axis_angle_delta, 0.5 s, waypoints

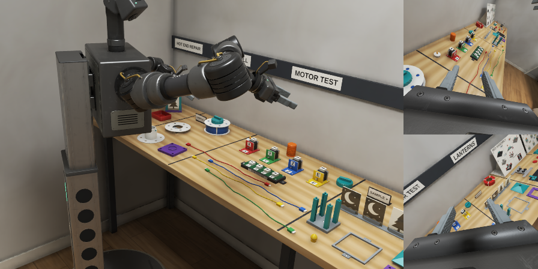R 541 -413 1218, 88 -18 -44, -28 -95 -16, 73. L 461 240 1037, 50 -76 -41, -78 -60 16, 53. Base. Camera -230 -1496 1615, 36 85 -38, 93 -38 3

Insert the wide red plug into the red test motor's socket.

right position: -3.0 13.8 -8.0; rotation: 0.63 0.74 -0.23 31.1; gripper: 4.7
left position: 3.9 13.1 -3.5; rotation: 0.40 0.19 0.89 32.6; gripper: 3.0
